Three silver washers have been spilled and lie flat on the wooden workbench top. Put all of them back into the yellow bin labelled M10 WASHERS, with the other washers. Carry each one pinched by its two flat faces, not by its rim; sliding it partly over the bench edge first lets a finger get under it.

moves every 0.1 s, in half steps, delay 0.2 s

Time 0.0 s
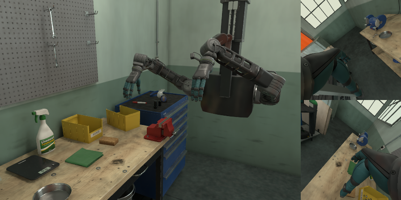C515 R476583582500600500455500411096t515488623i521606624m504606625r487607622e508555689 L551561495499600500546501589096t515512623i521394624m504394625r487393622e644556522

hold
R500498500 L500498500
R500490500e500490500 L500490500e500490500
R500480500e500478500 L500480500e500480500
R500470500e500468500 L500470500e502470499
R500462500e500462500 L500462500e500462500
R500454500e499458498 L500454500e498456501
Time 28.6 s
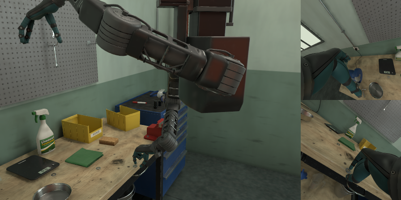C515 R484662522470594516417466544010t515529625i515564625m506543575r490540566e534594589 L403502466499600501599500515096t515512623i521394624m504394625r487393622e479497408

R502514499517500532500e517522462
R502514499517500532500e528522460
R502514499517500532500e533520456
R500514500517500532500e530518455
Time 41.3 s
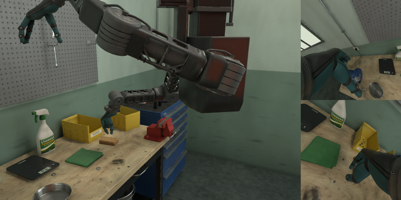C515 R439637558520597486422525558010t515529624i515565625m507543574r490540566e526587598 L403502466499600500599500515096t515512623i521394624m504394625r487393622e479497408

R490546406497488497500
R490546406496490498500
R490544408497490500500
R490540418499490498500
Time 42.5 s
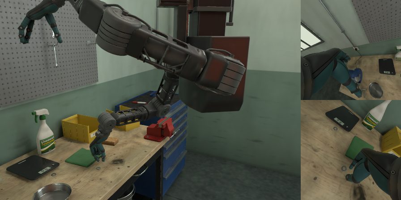C515 R435655520526596487415529545010t515529624i515565625m507543574r490540566e514599575 L403502466499600501599501515096t515512623i521394624m504394625r487393622e479497408

R501518486
R502536475
R500536479
R499524493
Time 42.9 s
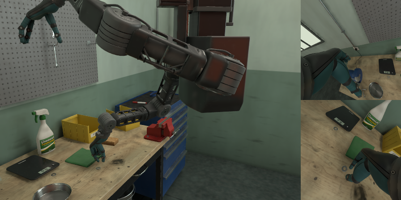C515 R435658518526596486415529544010t515529624i515565625m507543574r490540566e514600573 L403502466499600501599500515096t515512623i521394624m504394625r487393622e479497408

R498514501
R501510502
R503506500
R510504499
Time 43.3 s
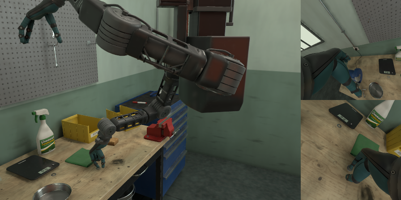C515 R435662517526596487415529545010t515529624i515565625m507543574r490540566e514601571 L403502466499600501599500515096t515512623i521394624m504394625r487393622e479497408

R529504496
R547504494
R560504490
R566504485
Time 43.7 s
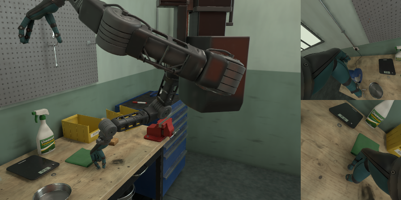C515 R438663516525596487415528545010t515529624i515564625m507543574r490540566e517601572 L403501466499600501599501515096t515512623i521394624m504394625r487393622e479497408

R577504473
R585504461e539506503
R588504455
R584504457i499500501
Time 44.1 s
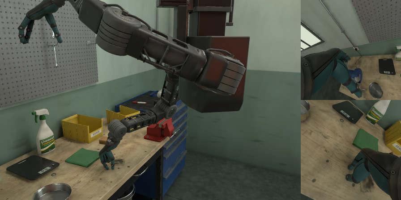C515 R452663512525596487415528545010t515529624i515564625m507543574r490540566e526602574 L403502466499600501599500515096t515512623i521394624m504394625r487393622e479497408

R574504463
R555504471
R531506487
hold
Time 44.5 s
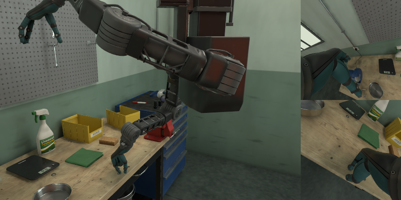C515 R466662504525596487415528545010t515529624i515564626m507543574r490540566e532603573 L403502466499600501599500515096t515512623i521394624m504394625r487393622e479497408

R507506499i500502500
hold
hold
R510502496
R513500494i499501500
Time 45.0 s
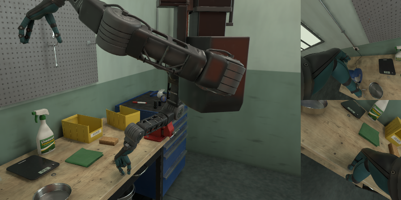C515 R469662503525596487415528545010t515529624i515564625m507543574r490540566e534603572 L403502466499600501599501515096t515512623i521394624m504394625r487393622e479497408

R513500494i499501500
R507500496
R504500499
hold
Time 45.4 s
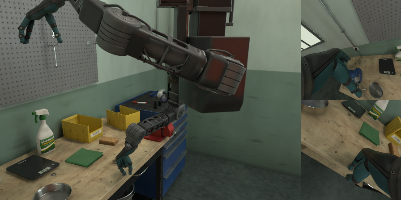C515 R472662502525596487415529545010t515529624i515565625m507544574r490540566e534603572 L403502466499600501599500515096t515512623i521394624m504394625r487393622e479497408

hold
R500500500
hold
R503500497
R507500496
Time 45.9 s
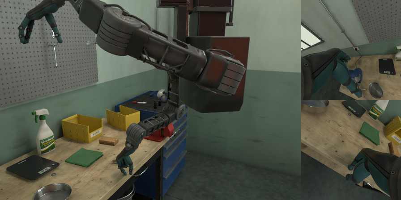C515 R472662502526596487415529545010t515529624i515565625m507544574r490540566e535603572 L403502466499600501599501515096t515512623i521394624m504394625r487393622e479497408

Ri500499500
R502500499
R500494500503500503500
R502486499504500507500
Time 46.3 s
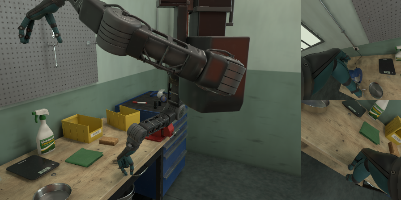C515 R473662501526596487415529545010t515529624i515564626m507544574r490540566e535604572 L403502466499600501599500515096t515512623i521394624m504394625r487393622e479497408

R503482497507500515500
R506482498511500522500
R507494496515500527500e506498500
R506504498516500531500e503500497
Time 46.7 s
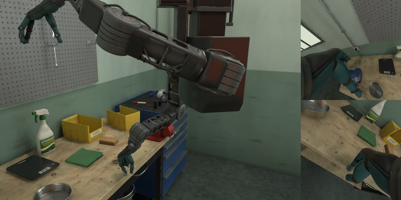C515 R473659501518598491413520546010t515529624i515564626m507544574r490540566e536604572 L403502466499600501599501515096t515512623i521394624m504394625r487393622e479497408

R503508497517500532500
R506510498517500532500
R507510496519500534500
R506510498517500535500
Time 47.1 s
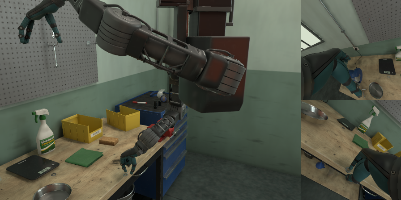C515 R473660501495600503412494547010t515529624i515564626m507543574r490540566e537604571 L403502466499600501599500515096t515512623i521394624m504394625r487393622e479497408

R506508498516498534500
R504510499517498532500
R504512499517500532500
R503512497517500532500
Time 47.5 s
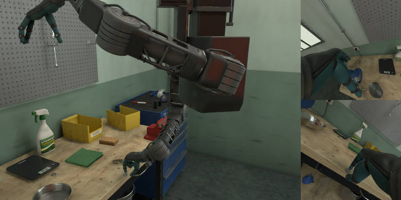C515 R473662501468593517418463543010t515529624i515564626m507543574r490540566e539605567 L403502466499600501599500515096t515512623i521394624m504394625r487393622e479497408

R504514499517500532500
R503516500517500532500
R500514500516500534500
R497512500516500534500
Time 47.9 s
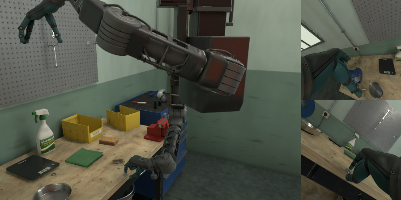C515 R473664502449581528428442538010t515529624i515564626m507543574r490540566e539606562 L403502466499600501599500515096t515512623i521394624m504394625r487393622e479497408

R494512502517500532500e502506456
R491508505516500528500e500506460
R490506506510500518500
R487502506
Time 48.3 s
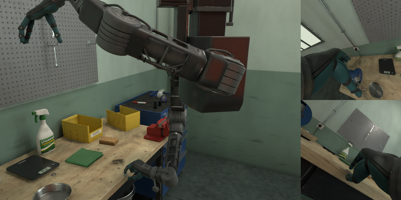C515 R472666502429560538447420528010t515529624i515564626m507543574r490540566e538608552 L403502466499600500599500515096t515512623i521394624m504394625r487393622e479497408

R491500505
hold
hold
Rt500501500
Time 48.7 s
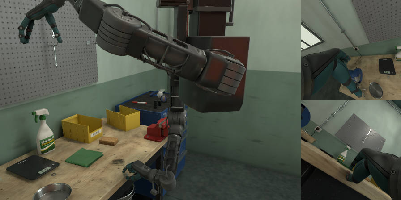C515 R470666503427557538449418526010t515529624i515564626m507543574r490540566e537608551 L403502466499600501599500515096t515512623i521394624m504394625r487393622e479497408

hold
R500496500
R503490500
R503486500
R500486500
R500488500
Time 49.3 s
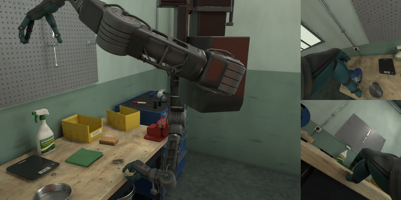C515 R470665503428557538449418527010t515529624i515564626m507543574r490540566e537608552 L403502466499600501599500515096t515512623i521394624m504394625r487393622e479497408

hold
hold
hold
Rt500505500i501495500
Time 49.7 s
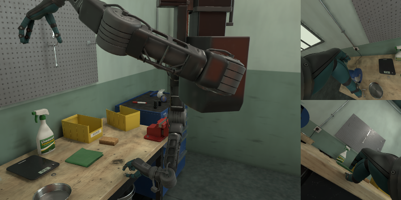C515 R470663503428557538449418526010t515529624i515564626m507543574r490540566e537608553 L403502466499600501599500515096t515512623i521394624m504394625r487393622e479497408

hold
R500498500t500505500i501494500
R500498500t500505500i501494500
R500500500t499505500i500495500
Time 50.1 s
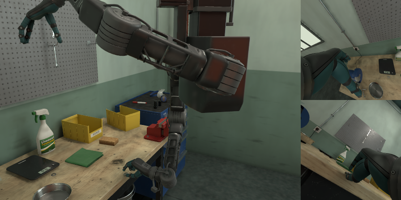C515 R470663503428557538449418526005t515532625i516561626m507543574r490540566e537608553 L403502466499600501599500515096t515512623i521394624m504394625r487393622e479497408

Rt499500500i500494500
Rt500502499
Rt501506498i501495498m500500499r500501499
R500500500t501509497i501494497m500500497r500500497
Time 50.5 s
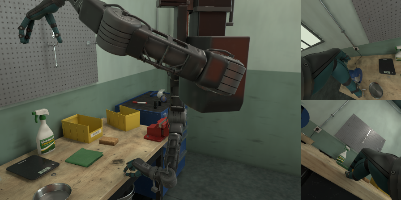C515 R471662503428557538449418527000t515535625i516554626m507543574r490540566e537608553 L403502466499600501599500515096t515512623i521394624m504394625r487393622e479497408

hold
Rt501509498i501495498m500500497r500500497
Rt501509498i501493498m500500497r500500497
Rt501510497i502492497m500500497
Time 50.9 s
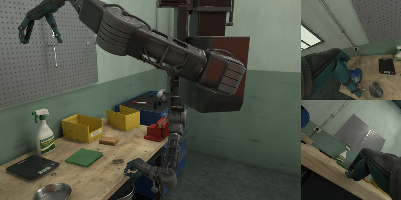C515 R471663503428557538449418527000t515537624i517551625m507544572r490540564e537608553 L403502466499600501599500515096t515512623i521394624m504394625r487393622e479497408

Rt501511497i502490497m500500497r500500497
R498496501i502490496m500500497r500501497
R498478501496500493500m500500497e517496517
R500458500493500485500e533494529
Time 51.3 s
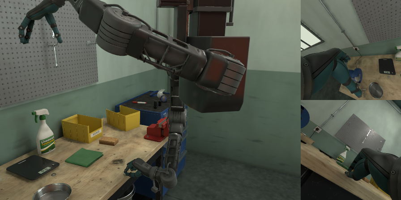C515 R471662503428557538449418527000t515538624i518551625m507544568r490540560e537608553 L403502466499600501599500515096t515512623i521394624m504394625r487393622e479497408

R502450499491500484500m500500497r500501498e532492534
R500454500493500485500
R498470501495500491500
Rt503511496m500501499r500501499
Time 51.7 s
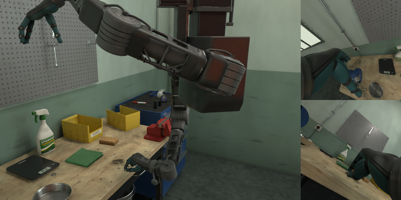C515 R471656503433565536442424530000t514539624i518551625m507544565r490541558e542607558 L403502466499600501599500515096t515512623i521394624m504394625r487393622e479497408

hold
hold
R496480514499502498500
R494456529495504494500
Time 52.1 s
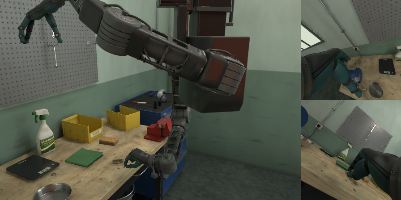C515 R471652503436569534439427532000t515539624i518551625m507544563r490543556e544606561 L403502466499600501599500515096t515512623i521394624m504394625r487393622e479497408

R492434549492506491500
R491420560491508489500
R488418571488510489500
R486426581487510488500e502466572
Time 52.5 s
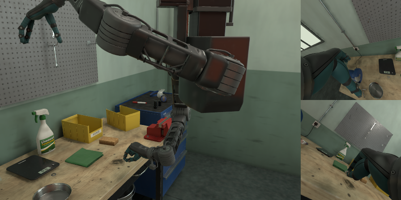C515 R470644509439572533437431536000t515539624i518551625m507545563r490543556e545604567 L403502466499600501599501515096t515512623i521394624m504394625r487393622e479497408

R485440592488510486500e497458579
R484456601488510486500
R484474607488510486500
R483488609488510486500
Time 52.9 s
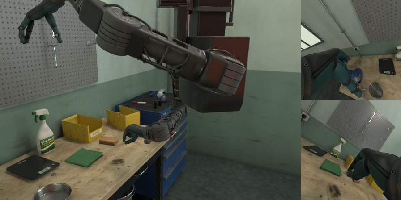C515 R468629526449581530434441547000t515539624i518551625m507545563r490543556e546597583 L403502466499600501599501515096t515512623i521394624m504394625r487393622e479497408

R482496611490510488500e494420585
R482498611490510488500e485408584
R482498611490510488500
R483498609490510488500t503510497
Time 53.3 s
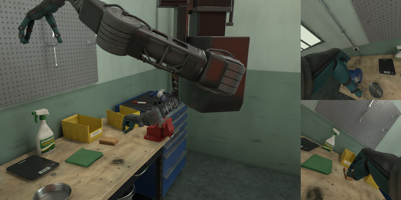C515 R464625552461589525432454557000t515539624i518551625m507545563r490543556e545576606 L403502466499600501599501515096t515512623i521394624m504394625r487393622e479497408

R484498601490508488500
R485498590491508489500
R484498585489508491500e524436519
R483498594490508488500e581482493
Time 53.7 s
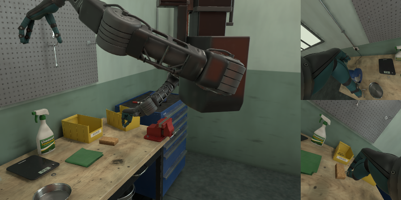C515 R461625574471594519432465565000t516539624i518551625m507545563r490543556e541553619 L403502466499600501599501515096t515512623i521394624m504394625r487393622e479497408

R485496608490508488500e606514472
R483494615491510489500e593530464
R482496616491510489500e566540464
R480496615491510489500e539546466
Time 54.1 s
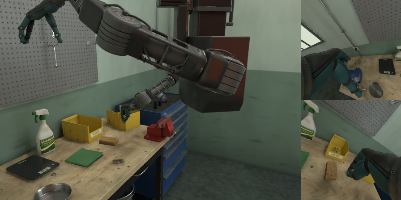C515 R459626592479597513433476570000t516539624i518551625m507545563r490543556e555551617 L403502466499600501599500515096t515512623i521394624m504394625r487393622e479497408

R482498614490510488500e518548472
R483498612490510488500e499548477
R483498612490508488500e481548482
R483500612490508488500e466526500
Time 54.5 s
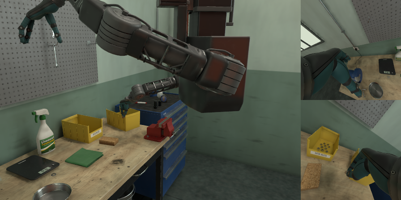C515 R455625619490599505437489577000t516539624i518551625m507545563r490543556e564563609 L403502466499600501599501515096t515512623i521394624m504394625r487393622e479497408

R483500612488508486500
R483498612491510487500
R481506609490510488500
R480528602490508488500
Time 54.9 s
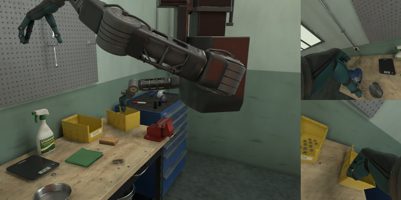C515 R452626640498600498441501581000t516539624i518551625m507545563r490543556e558566610 L403502466499600501599500515096t515512623i521394624m504394625r487393622e479497408

R478550593492506491500e422478523
R478572572
R480588554502502499500
R481594540
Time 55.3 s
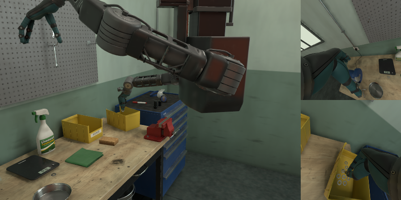C515 R448631661506599489446512583000t516539624i518551625m507545563r490543556e542561616 L403502466499600501599501515096t515512623i521394624m504394625r487393622e479497408

R482584531
R487564522
R491552513
R492542512
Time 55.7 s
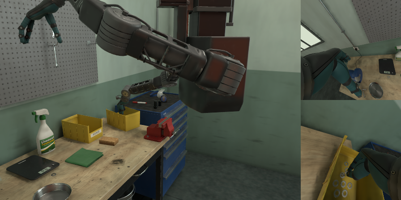C515 R443651672507599489447513584000t516539624i518551625m507545563r490543556e525567613 L403502466499600500599501515096t515512623i521394624m504394625r487393622e479497408

R492532509
R497518503
R500506500
hold
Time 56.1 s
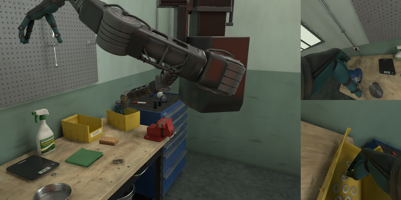C515 R442658674506599490447512584000t516539624i518551625m507545563r490543556e518571609 L403502466499600500599501515096t515512623i521394624m504394625r487393622e479497408

hold
R497500503t502506498i500494498
R497500505t500501500i500499500
R495500507t500498500i500502500
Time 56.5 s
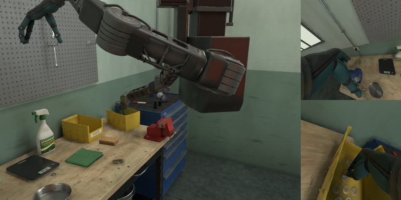C515 R442659674506599490447512584000t516539624i518551625m507545563r490543556e519571609 L403502466499600501599501515096t515512623i521394624m504394625r487393622e479497408

R495500507t500496500i501503500
R494500508t500492500i500509500m500500502r500499502
R495496510t499491500i498511500m500499506r500499505
R501476502t500495500r500497506
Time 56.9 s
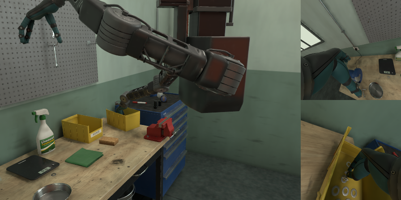C515 R441659676506599490447512584000t516536624i518554625m507545563r490543556e515571608 L403502466499600501599500515096t515512623i521394624m504394625r487393622e479497408

R508454488t500498500m500500506r500498506
R514432477i499501500r500499505e573474529
R518416469m500501503e579470527
R517404462r500500502e578464526
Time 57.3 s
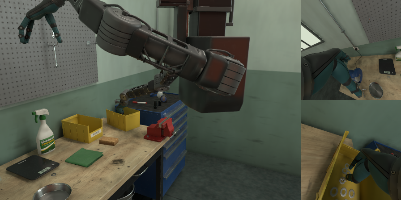C515 R441652675507599490447512584010t515529624i516564625m507544570r490540563e524568612 L403502466499600501599500515096t515512623i521394624m504394625r487393622e479497408

R515404456m499500502r500500501
R503418439499494498500
R490440418497488497500
R476468405497482497500m500500501
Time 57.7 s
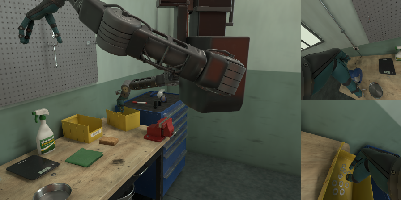C515 R445632666506599491447511584010t516529624i515564625m506544572r490540565e538562616 L403502466499600501599500515096t515512623i521394624m504394625r487393622e479497408

R465490401497478497500e497494503
R459504398497478497500m500500501e481490506
R456504400497478497500
R455506399497478497500
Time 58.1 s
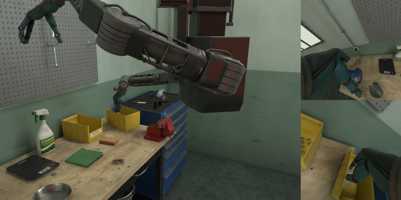C515 R440626649509599491437513577010t516529624i515564625m506544573r490540566e540561616 L403502466499600501599500515096t515512623i521394624m504394625r487393622e479497408

R458506399497478497500
R458506399497478497500
R458506399497478497500
R458506399497478497500
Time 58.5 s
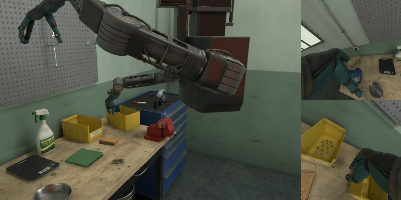C515 R431627627513599492426515566010t516529624i515564625m506544574r490540566e533559617 L403502466499600500599501515096t515512623i521394624m504394625r487393622e479497408

R458506399497478497500
R458506399497480497500
R458506399497480497500
R458508399497478497500
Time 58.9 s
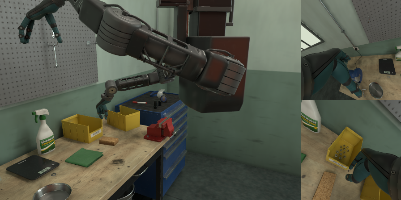C515 R422629605517598493417518552010t516529624i515564625m506544574r490540566e523560616 L403502466499600500599500515096t515512623i521394624m504394625r487393622e479497408

R458508399499478498500
R458508399499478498500
R458510399499478496500
R459514401499478496500
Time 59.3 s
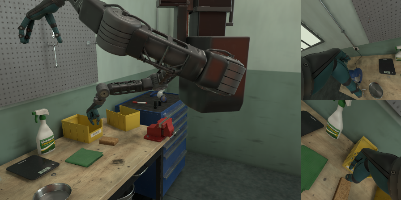C515 R413630584520598495410521538010t516529624i515564625m506544574r490540566e512570608 L403502466499600500599500515096t515512623i521394624m504394625r487393622e479497408

R459518401499478498500
R460524402499480498500
R460530402497480497500
R459534403497478497500
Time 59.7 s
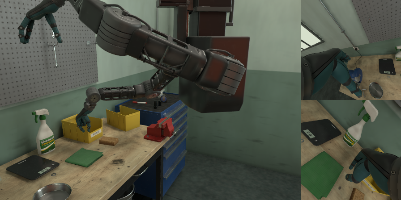C515 R404633562523597498405523523010t516529624i515564625m506544574r490540566e500578595 L403502466499600500599501515096t515512623i521394624m504394625r487393622e479497408

R460538405499478498500
R462540406499478498500
R463540405497478497500
R462540406497478497500
